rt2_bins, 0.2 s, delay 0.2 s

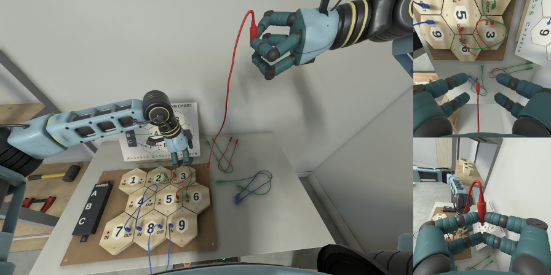R 433 -113 582, 29 91 -29, 93 -20 30, 5, tips 19 -10 108, 19 11 107, -19 5 107, -19 -5 107. L 421 37 254, 0 -23 -97, 100 0 0, 40, tips 19 28 112, 19 -28 112, -19 -28 112, -19 28 112. Base. Head -5 48. Camera 132 -8 671, 67 -6 -74, -9 -100 0

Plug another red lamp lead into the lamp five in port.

0 128 128 128 128 128 128 255 128 128 128 128 128 128 128 128 128 128 128 128 128 128 128 128 128 128 165 128 128 128 128 128 128 128 128 128 128 128 128 128 128 128 128 128
